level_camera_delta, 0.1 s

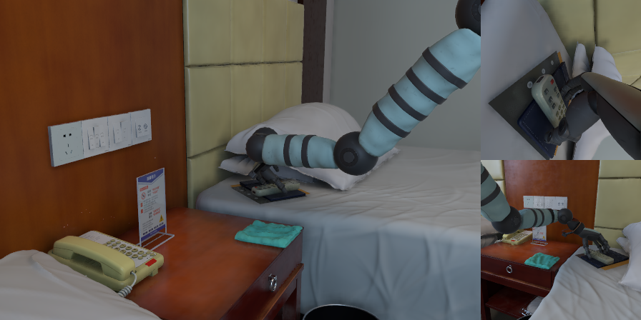R 108 400 1373, 53 79 32, -51 0 86, 75, tips 15 2 125, 24 91 126, 5 92 126, -15 92 122, -36 85 110. Base. Camera 1007, 0 22 97, 100 0 0

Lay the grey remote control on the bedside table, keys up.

R501501499499500500493t500503500i500497500m500496500r500495500l501499499
